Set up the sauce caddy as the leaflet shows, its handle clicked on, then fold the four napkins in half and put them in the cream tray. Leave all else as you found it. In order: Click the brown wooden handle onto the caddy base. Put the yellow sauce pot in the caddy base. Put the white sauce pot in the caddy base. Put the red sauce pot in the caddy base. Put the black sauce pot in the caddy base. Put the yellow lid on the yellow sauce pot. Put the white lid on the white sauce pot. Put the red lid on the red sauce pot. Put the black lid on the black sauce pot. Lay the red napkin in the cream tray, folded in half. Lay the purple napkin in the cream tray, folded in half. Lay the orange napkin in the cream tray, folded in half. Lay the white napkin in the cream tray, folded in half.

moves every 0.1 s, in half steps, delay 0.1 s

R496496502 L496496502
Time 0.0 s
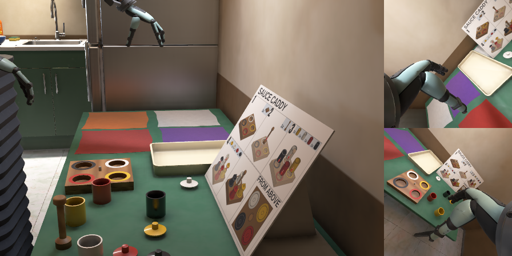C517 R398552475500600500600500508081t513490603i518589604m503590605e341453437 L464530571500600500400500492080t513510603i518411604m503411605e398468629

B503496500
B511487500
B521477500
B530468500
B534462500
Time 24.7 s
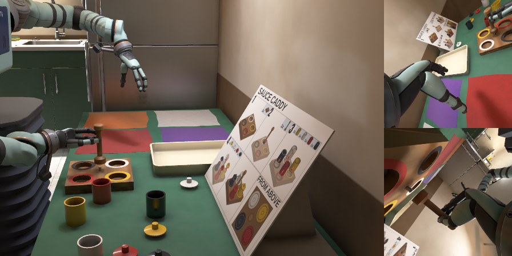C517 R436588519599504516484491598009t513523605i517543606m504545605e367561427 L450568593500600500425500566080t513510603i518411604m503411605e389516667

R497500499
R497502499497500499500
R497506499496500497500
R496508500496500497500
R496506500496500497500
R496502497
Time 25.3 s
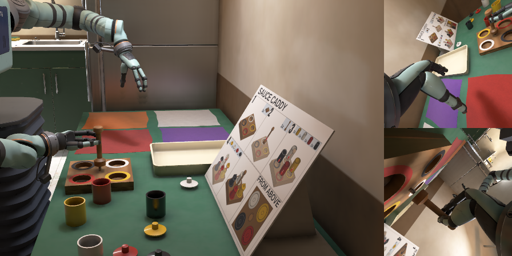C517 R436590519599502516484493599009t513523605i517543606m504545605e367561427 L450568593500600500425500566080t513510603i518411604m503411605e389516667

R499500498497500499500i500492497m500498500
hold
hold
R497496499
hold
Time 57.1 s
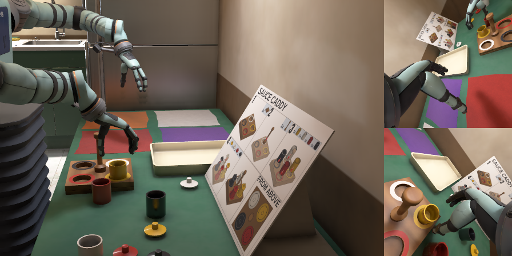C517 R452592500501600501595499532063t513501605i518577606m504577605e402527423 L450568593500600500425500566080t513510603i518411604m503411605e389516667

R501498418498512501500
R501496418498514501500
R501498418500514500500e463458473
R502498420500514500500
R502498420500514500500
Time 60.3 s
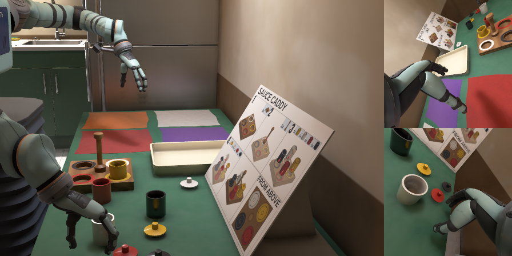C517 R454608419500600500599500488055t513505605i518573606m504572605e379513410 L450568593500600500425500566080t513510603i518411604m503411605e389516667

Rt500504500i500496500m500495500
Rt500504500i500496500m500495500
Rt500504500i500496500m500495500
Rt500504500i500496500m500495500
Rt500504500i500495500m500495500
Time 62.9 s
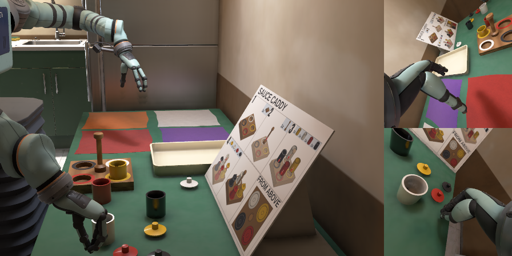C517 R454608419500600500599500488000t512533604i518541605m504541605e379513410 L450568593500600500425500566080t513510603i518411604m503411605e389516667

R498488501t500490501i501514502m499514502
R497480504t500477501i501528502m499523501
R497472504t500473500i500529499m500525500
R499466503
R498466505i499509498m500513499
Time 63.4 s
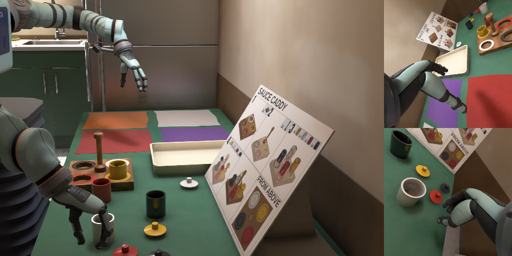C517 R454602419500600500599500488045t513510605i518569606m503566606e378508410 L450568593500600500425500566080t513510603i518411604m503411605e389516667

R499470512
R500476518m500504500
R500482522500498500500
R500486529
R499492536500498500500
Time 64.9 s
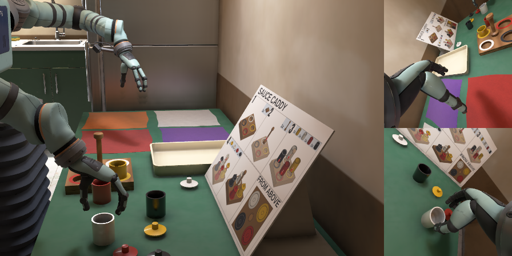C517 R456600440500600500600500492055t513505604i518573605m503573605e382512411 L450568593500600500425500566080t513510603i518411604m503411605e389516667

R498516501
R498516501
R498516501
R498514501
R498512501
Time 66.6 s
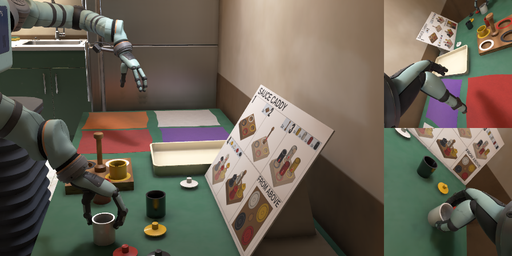C517 R456607441500600500600500492043t513509604i518565605m504565606e383517412 L450568593500600500425500566080t513510603i518411604m503411605e389516667

Rt500506500i500499500m500500499
Rt501511499i500498499m500499499
hold
Ri500496499m500497500
Rt500507500
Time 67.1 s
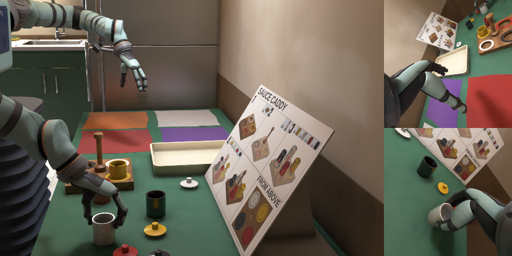C517 R456607441500600500600500492041t513512604i518565605m503566605e383517412 L450568593500600500425500566080t513510603i518411604m503411605e389516667

hold
hold
R498490501
R498482501
R498474501
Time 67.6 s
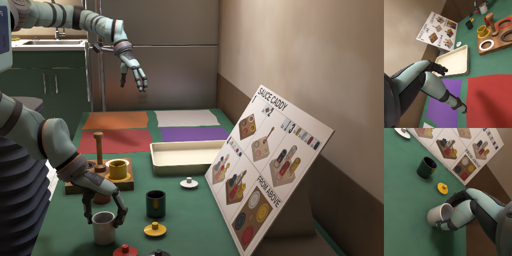C517 R456606441500600500600500492041t513512605i518564605m503565605e383516412 L450568593500600500425500566080t513510603i518411604m503411605e389516667

R497466499
R496458502
R497450504
R498448505
R499448512
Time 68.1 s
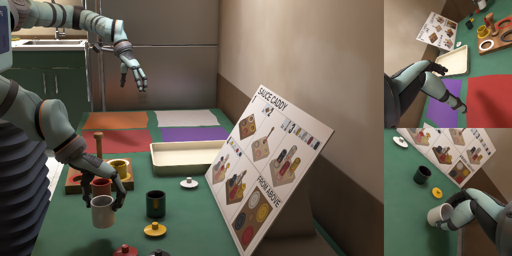C517 R456595441500600500600500492041t513512605i518564605m503565605e381508411 L450568593500600500425500566080t513510603i518411604m503411605e389516667

R500456522
R502468532500502500500
R501480544500504500500
R501488553500504500500
R503494558500504500500
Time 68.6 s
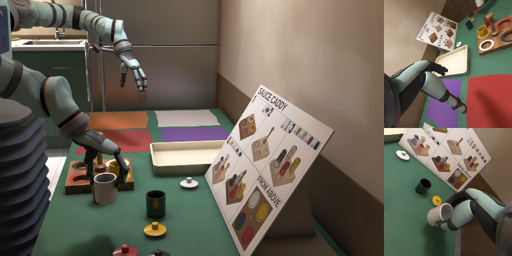C517 R457587453500600500599500489041t513512605i518564605m503565605e383507411 L450568593500600500425500566080t513510603i518411604m503411605e389516667

R502496561500504500500e535526512
R503496563500504500500
R503496563500504500500
R502496561500504500500
R502496561500504500500
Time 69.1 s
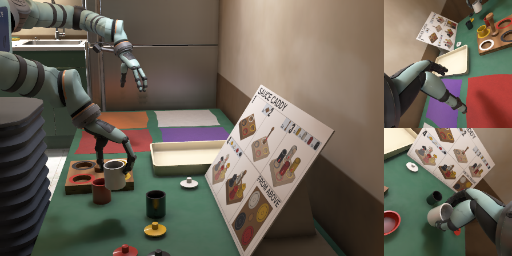C517 R458587468500600500599500486041t513512605i518564605m503565605e393516416 L450568593500600500425500566080t513510603i518411604m503411605e389516667

R502496561500504500500
R502498561500504500500
R502496561501504497500
R502496561501504497500
R501498562500504500500
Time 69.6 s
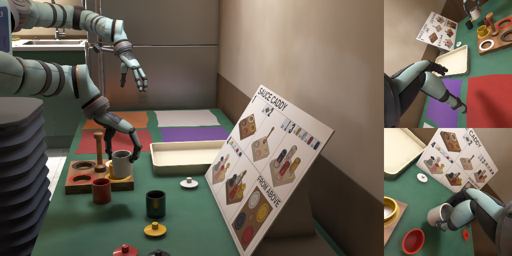C517 R460587485500600500598500482041t513512605i518564605m503565605e403525424 L450568593500600500425500566080t513510603i518411604m503411605e389516667

R502498561500504500500
R502496561500504500500e543522548
R502496561500504500500e541518549
R502496561500504500500
R502496561500504500500
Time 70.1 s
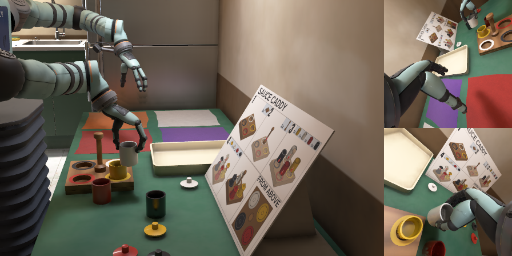C517 R461587502500600500597500478041t513512605i518564605m503565605e415532437 L450568593500600500425500566080t513510603i518411604m503411605e389516667

R502496561500504500500
R500496560500504500500
R494496556502506499500
R487496551501506497500
R474498548499506498500
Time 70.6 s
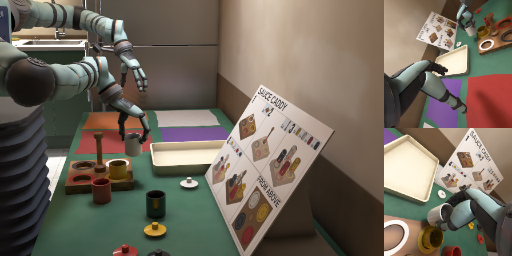C517 R460587520500600500596500472041t513512605i518564605m503565605e422538451 L450568593500600500425500566080t513510603i518411604m503411605e389516667

R466496545500508500500
R460496541500508500500e516508543
R455498537500508500500
R459506531500508500500
R466516523500506500500
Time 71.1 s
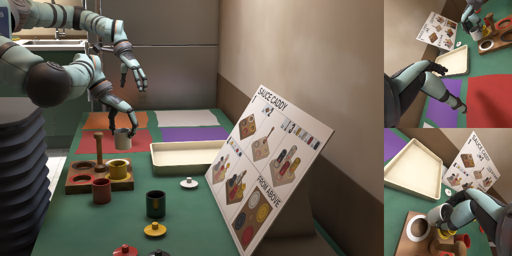C517 R450588530501600500594499465040t513512605i518564605m503565605e426541463 L450568593500600500425500566080t513510603i518411604m503411605e389516667

R477526513
R487534506501502502500
R494534501
R497528499
R499520498
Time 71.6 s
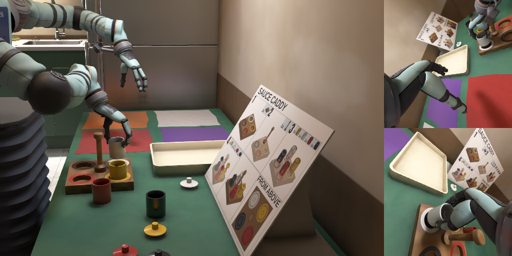C517 R447597532500600500593500464040t513512605i518564605m503565605e424547466 L450568593500600500425500566080t513510603i518411604m503411605e389516667

R496514497
hold
R499498498
Rt499507499i499496500m500496499
hold
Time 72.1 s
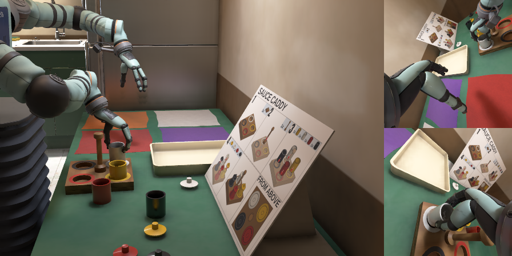C517 R447599532500600500593500464040t513512605i518564605m503565605e423548466 L450568593500600500425500566080t513510603i518411604m503411605e389516667

hold
hold
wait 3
R498498496
R498500496
R496504497
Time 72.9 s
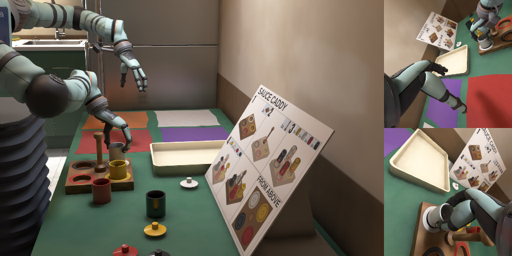C517 R447600532500600500593500464040t512512605i517564605m503565605e423548466 L450568593500600500425500566080t513510603i518411604m503411605e389516667

R496506497
R499506498
R499508498
R497508499
R497506499
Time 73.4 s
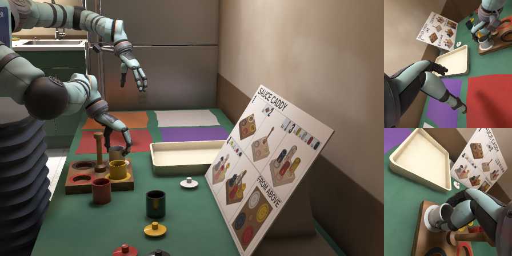C517 R447603531500600500593500464040t512512605i517564605m503565605e422549466 L450568593500600500425500566080t513510603i518411604m503411605e389516667

R497506499
R497506499
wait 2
Rt500506500i500497500m500497500
Rt500502500i500499500m500499500
Rt500499500i500501500m500501500
Rt500499500i500502500
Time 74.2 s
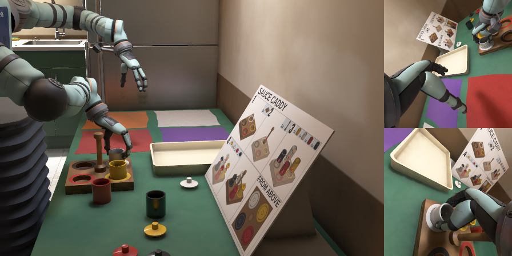C517 R447604532500600500593500464044t512509605i518566606m503567605e422550466 L450568593500600500425500566080t513510603i518411604m503411605e389516667

Rt500498500i500502500m500502500
Rt500498500i500503500m500503500
Rt500494500i500507500m500506500
Rt500495500i500507500m500506500
Rt500497500
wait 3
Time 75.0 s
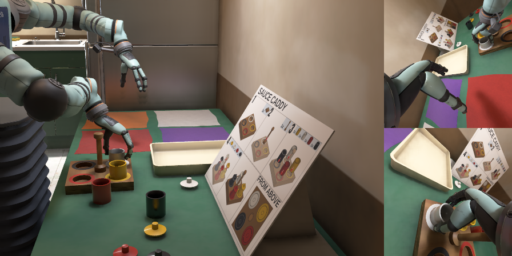C517 R447604532500600500593500464056t512505605i518573606m503573605e422550466 L450568593500600500425500566080t513510603i518411604m503411605e389516667

R499494498
R499486498
R497478499
R496468497
R498456496
R502446495
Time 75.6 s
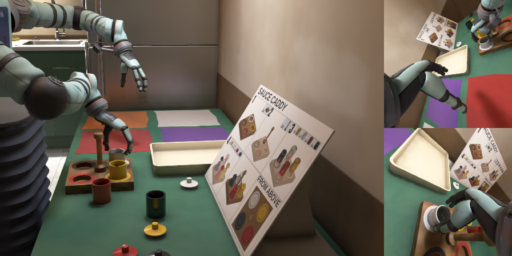C517 R447599531500600500593500464056t512505605i518573606m503573605e423547465 L450568593500600500425500566080t513510603i518411604m503411605e389516667

R508446489499498498500
R522462476499492498500
R538480460500488500500
R542490449500484500500
R537496443500484500500
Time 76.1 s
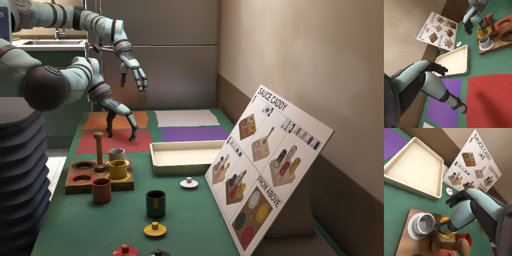C517 R454589525500600500595500470056t512505605i518573606m503573605e423541455 L450568594500600500425500566080t513510603i518411604m503411605e389516667

R524500440500484500500
R507504437500482500500e473474433
R487504435500482500500
R474506432500482500500
R468508433502482499500
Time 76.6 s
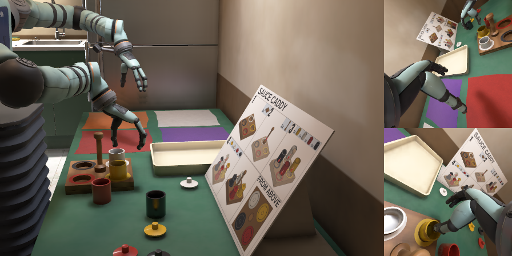C517 R456591506500600500599500489056t512505605i518573606m503573605e414534436 L450568593500600500425500566080t513510603i518411604m503411605e389516667

R465508432500482500500
R465510432500482500500
R467512436500484500500
R473518449500488500500
R480524463500490500500
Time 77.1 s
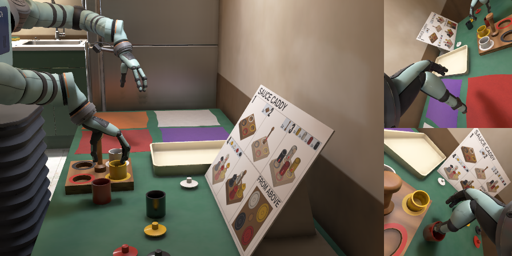C517 R447595489501600500600499505056t512505605i518573606m503573605e399527421 L450568593500600500425500566080t513510603i518411604m503411605e389516667

R489526477
R494528487501498502500
R496524495
R497520499e504508505
R498518501
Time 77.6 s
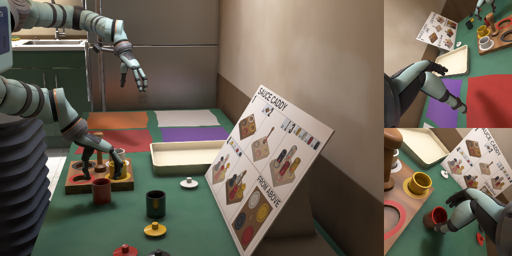C517 R445602485500600501600500508056t512505605i518573606m503573605e396528419 L450568593500600500425500566080t513510603i518411604m503411605e389516667

R498516501
R498516501
R498514501
R497508499
hold
